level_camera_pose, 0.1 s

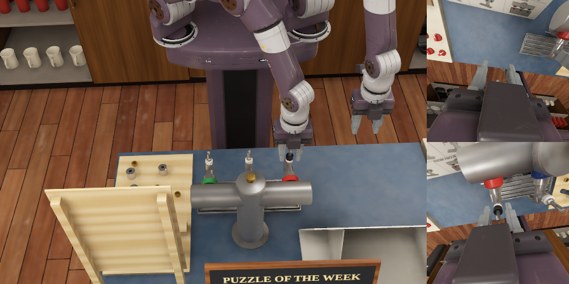R 153 1074 850, -1 100 0, -100 -1 0, 33. L 349 1009 883, 0 100 1, -100 0 1, 44. Base. Camera 1326, -4 76 64, 100 5 0
R538768462499600500400499500033 L587752471500600501400500501044 B500500500

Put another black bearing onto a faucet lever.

R538767463499600500400499500033
